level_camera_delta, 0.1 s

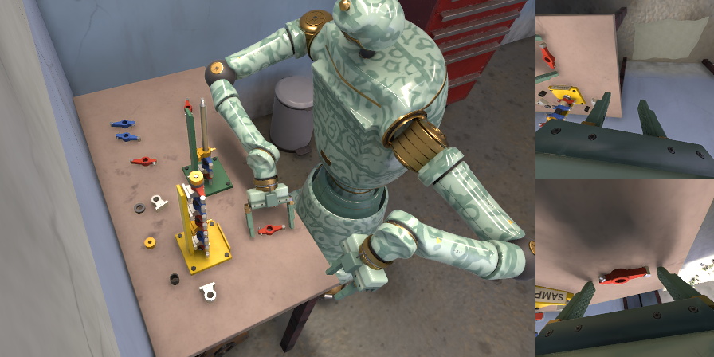R 95 998 578, 18 76 -63, 96 0 28, 108. L 225 839 352, -41 91 -11, 24 -1 -97, 48. Base. Camera 1018, 7 80 60, 100 -8 0

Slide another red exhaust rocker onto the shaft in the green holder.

R500502501496500499500 L500500500 B500500500
